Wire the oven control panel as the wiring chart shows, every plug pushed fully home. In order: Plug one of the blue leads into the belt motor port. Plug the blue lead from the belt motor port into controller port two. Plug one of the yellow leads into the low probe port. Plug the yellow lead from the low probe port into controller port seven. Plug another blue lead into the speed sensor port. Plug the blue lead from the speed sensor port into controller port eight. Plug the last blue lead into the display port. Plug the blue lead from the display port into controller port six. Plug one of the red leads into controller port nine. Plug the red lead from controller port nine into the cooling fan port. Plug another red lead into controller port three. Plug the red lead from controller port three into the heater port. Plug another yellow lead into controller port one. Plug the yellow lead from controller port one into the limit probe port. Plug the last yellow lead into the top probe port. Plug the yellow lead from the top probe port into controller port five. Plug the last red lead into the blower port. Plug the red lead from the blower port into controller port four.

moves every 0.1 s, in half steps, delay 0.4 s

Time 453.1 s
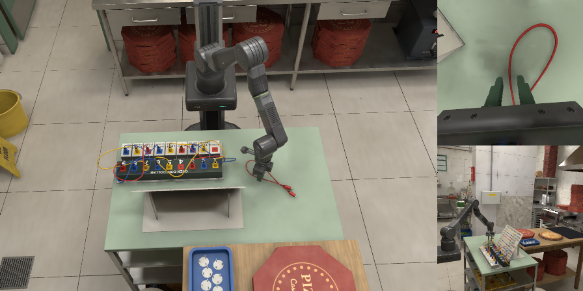C554 R541877476501600498539501592025e526748534

R523410480515560466500
R530418481518560462500
R537422479519558460500
R542428481522554458500
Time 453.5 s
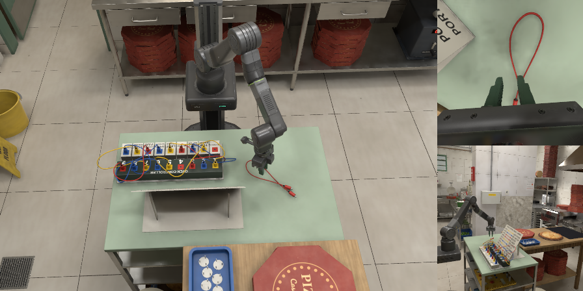C554 R544858473512599494555498583025e519738542

R547432482525552458500
R552440482526550457500
R557446484528548456500
R560460484531548457500
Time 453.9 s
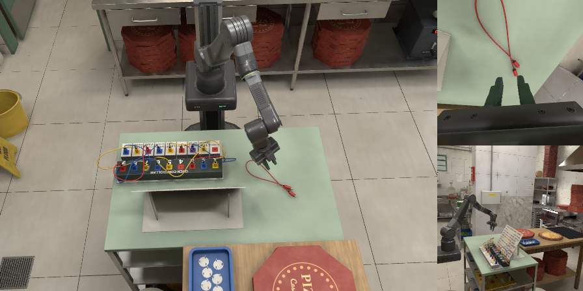C554 R551841468537593495581470550025e512733545

R563480485534546458500
R557504486537546460500
R542526490542544465500
R527540494544544468500
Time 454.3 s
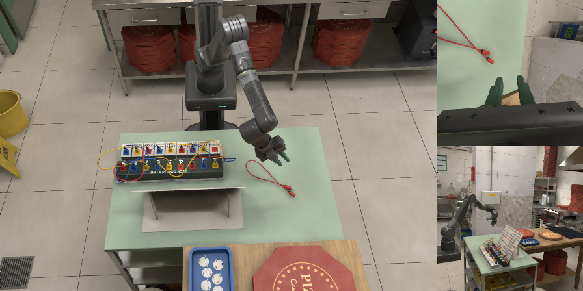C554 R563829464562578494578438511025e508732545

R513546495544546473500
R504548495544548475500
R502546496544548475500
R502546496542550476500
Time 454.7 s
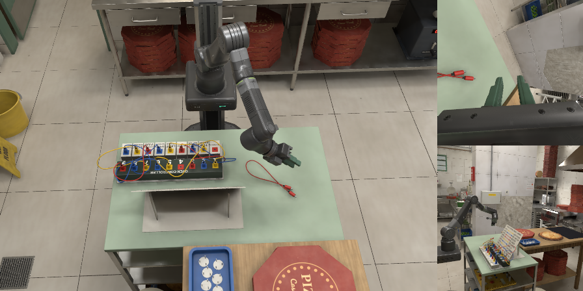C554 R574831461579560490555423467025e509736540

R499546494541550479500
R497546495542550481500
R495546496542552481500
R494546497540552482500
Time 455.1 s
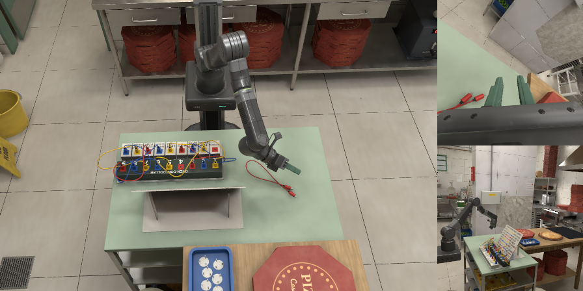C554 R576841459584550478521433429025e509741534

R493544495538550486500
R494542497534548487500
R493540499533544488500
R492536498529540490500
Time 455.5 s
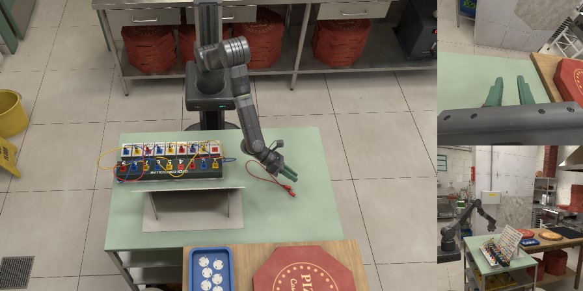C554 R575851458579547461481459411025e510745530

R492532498523536492500
R493532499519532494500
R494534501519526496500
R497526502512516498500
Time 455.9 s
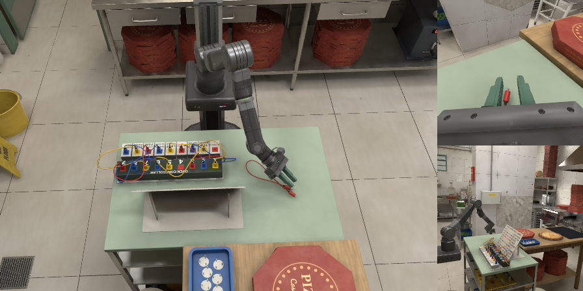C554 R574861456568552448448485416025e513747529

hold
hold
hold
R503510498
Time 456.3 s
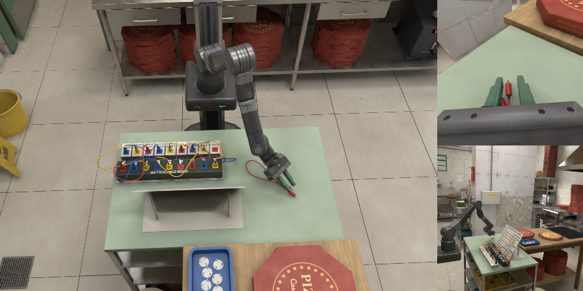C554 R573869456558557442430500429025e516751527

R510522497
R510530497
R508528498500502500500
R504526500
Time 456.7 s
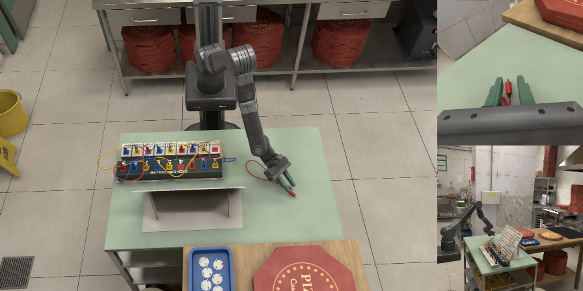C554 R573869456558557442429500429025e516751527

R503522501
R498516501
R498510501
hold
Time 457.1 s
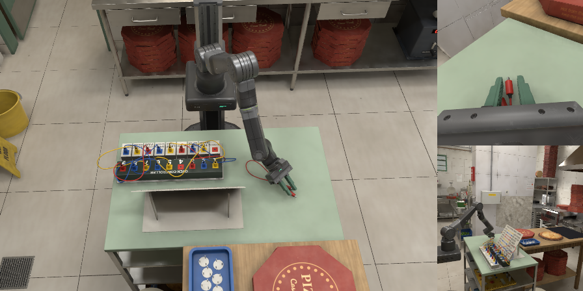C554 R575876455557558442429500430025e518757523

hold
hold
R498498504500500500475
hold
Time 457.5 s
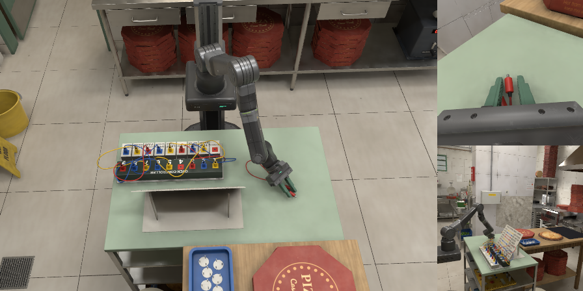C554 R575879455557558442429500430025e518759521

hold
R498498501
hold
hold
hold
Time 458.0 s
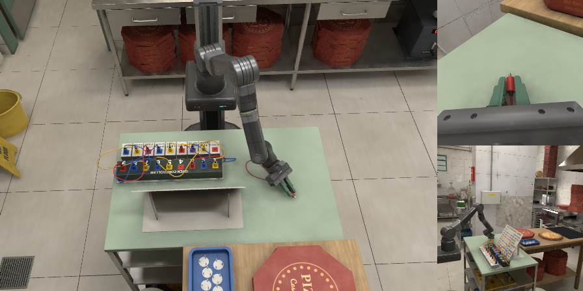C554 R575879455557558442429500430014e518759521

hold
R500474504493496504500
R499448507486490508500
R499430519479480516500
R497424531473472525500
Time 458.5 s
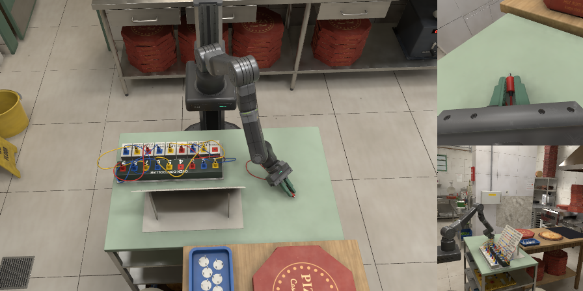C554 R575879455557558442429500430013e518759521

R492420546468468532500
R485418559463464537500
R475418565461460541500
R462418567459460541500
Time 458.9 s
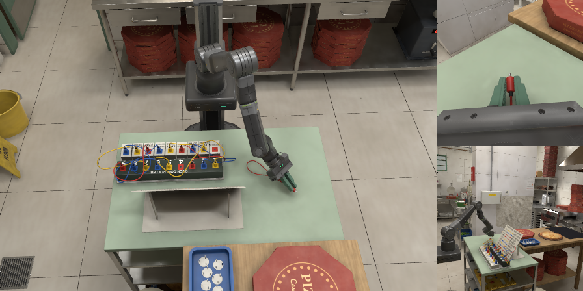C554 R575868457558556441437485423013e517753526

R452420566459462541500
R446422563457462542500
R438426561457464542500
R431430557456466543500
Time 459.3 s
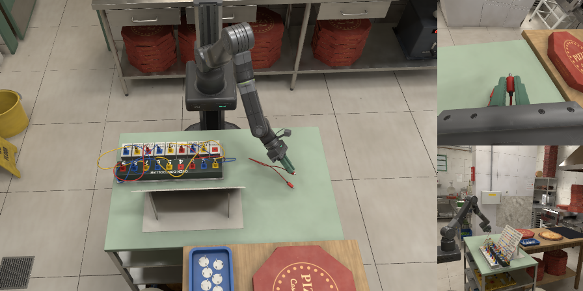C554 R572851470558557442469449420013e513737540

R423436555456466543500
R415442553457468545500
R405452547456472548500
R396462543457474550500
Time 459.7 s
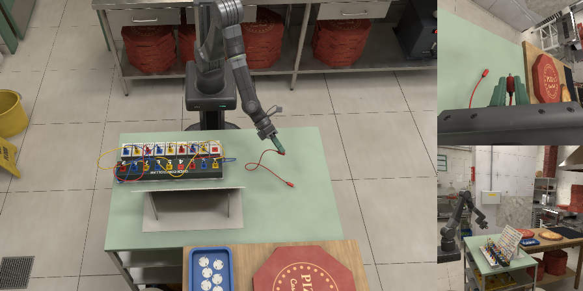C554 R560835483557556440510423437013e504722559

R385478537459476553500
R379490534463478556500
R374508530469480559500
R373526528475480562500
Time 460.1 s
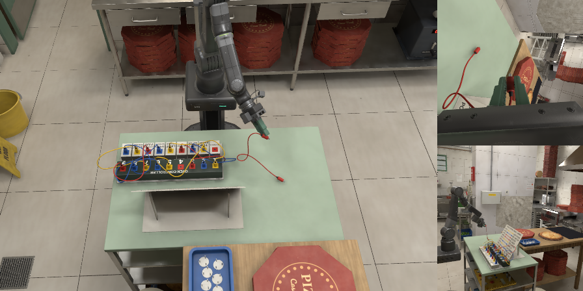C554 R541823494552555434549418471014e492713580

R380548527484478562500
R390566525491476558500
R409582522498474554500
R426592519504470548500
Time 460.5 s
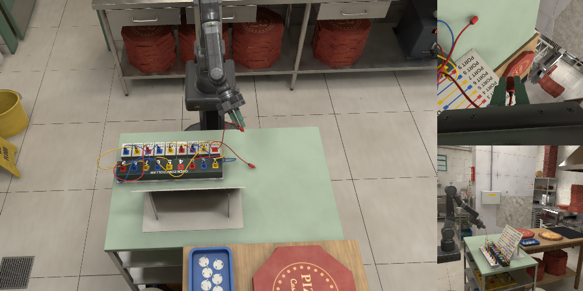C554 R516822502541557428582443501014e485711595

R447596516508466539500
R464592513511464531500
R479582512509466525500
R489574509506470519500
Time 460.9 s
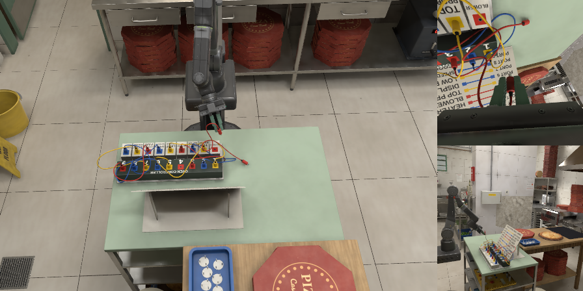C554 R494836507529567432596481521014e482711590

R495562507507478512500
R497550506507484505500
R498528505
hold
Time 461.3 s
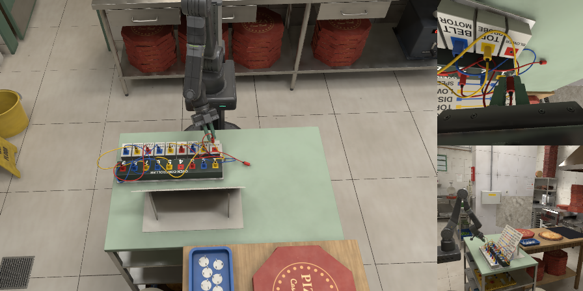C554 R487855510530577444589499545014e476717568

hold
hold
hold
hold
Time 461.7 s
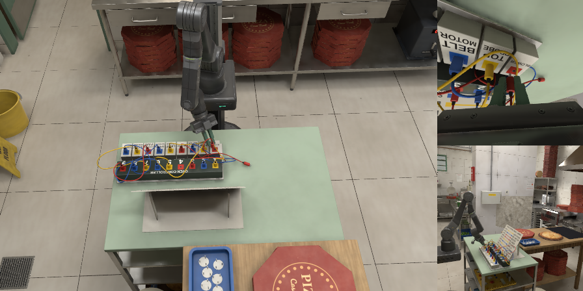C554 R487864511532581450584500554014e471723555

R502500499
hold
R503500501
hold
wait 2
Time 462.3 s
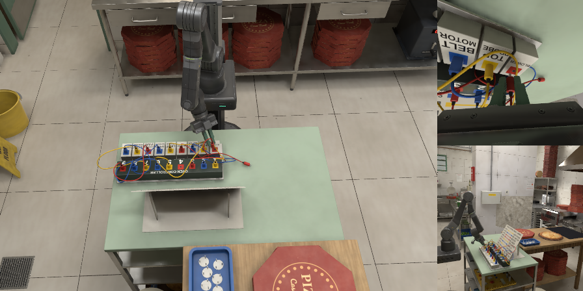C554 R487864511532581450585500553014e471723555

R504498495
R507500492
R506506494
R504512500
R505508504
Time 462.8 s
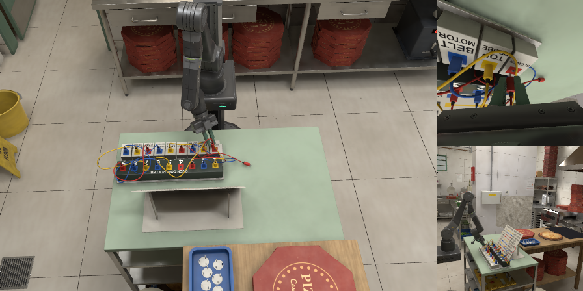C554 R487864510532581450585500553014e472723554

R508504507
R512500509
R515498510
R513498511
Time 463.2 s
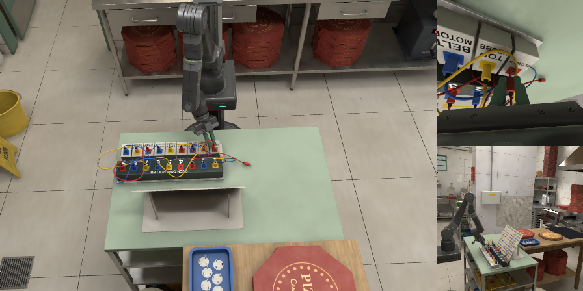C554 R488866509532581450585500553014e472725552

R510500510
R501500502
R493500495
R489498493
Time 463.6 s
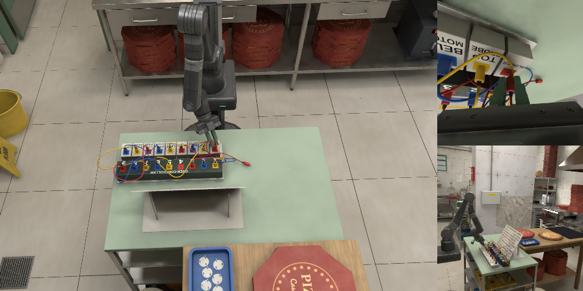C554 R491866511532581450585500553014e472725552

R491498496
hold
R498500501
hold
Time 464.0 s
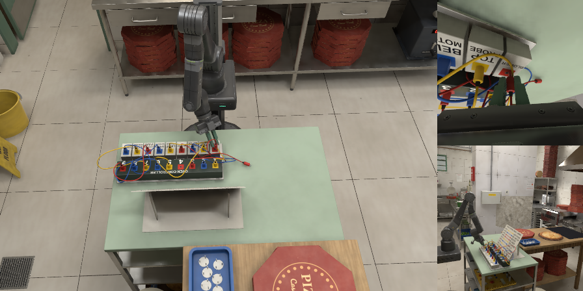C554 R491866511532581450585500553014e472725552

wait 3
R501500502
R501502502
hold
R501504502
R501508502
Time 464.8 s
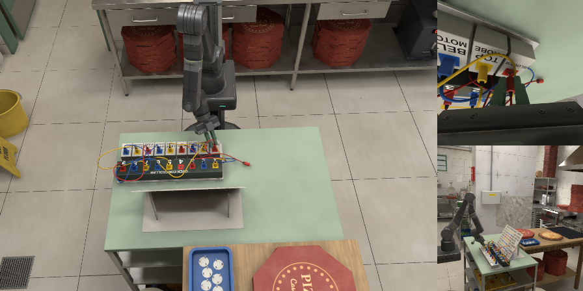C554 R489866510532581450585500553014e472725552

R501512502
R501514502
R501516502
R501518502
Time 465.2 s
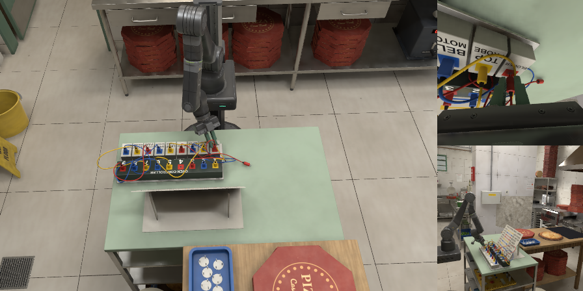C554 R489867510532580450585500553014e471725551

R501522502504500502500
R501520502
R500500500501500502500
hold
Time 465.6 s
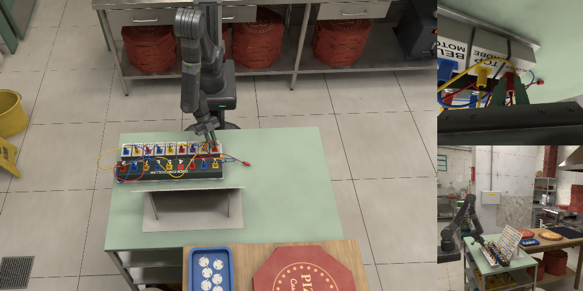C554 R489869510532580449585500553013e469728547

hold
hold
hold
hold
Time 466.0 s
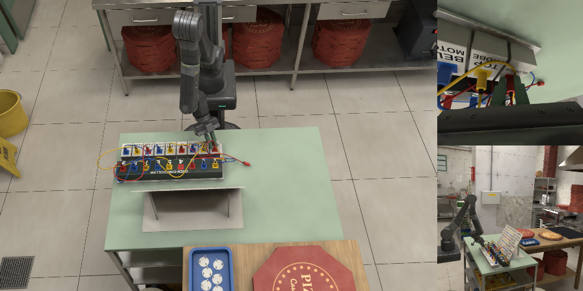C554 R489869510532580449585500553013e469728547

R500500500501500502512
hold
hold
hold
hold
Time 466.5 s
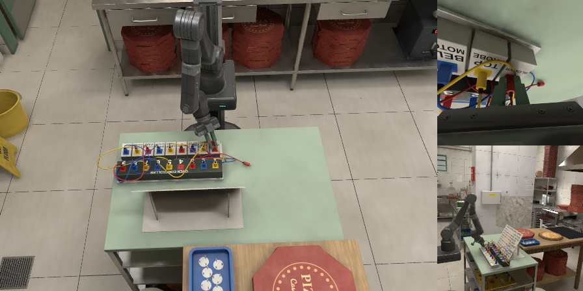C554 R490869510532580449585500553013e469728548

hold
R498492505
R492472514496504500500
R486448520490506503500
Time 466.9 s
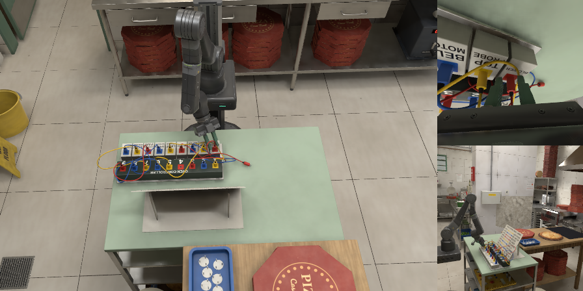C554 R489869510531581450584500554025e470727548

R482428524484508504500
R483412519478508506500
R485394511473508506500
R488382500470512501500
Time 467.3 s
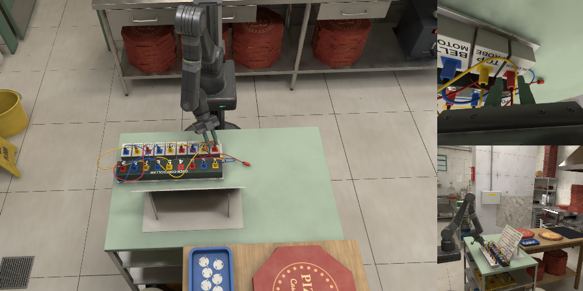C554 R488865512530580448585502552025e470725551

R494372490473522485500
R502372478479528471500
R514378472485526460500
R527392466491522452500
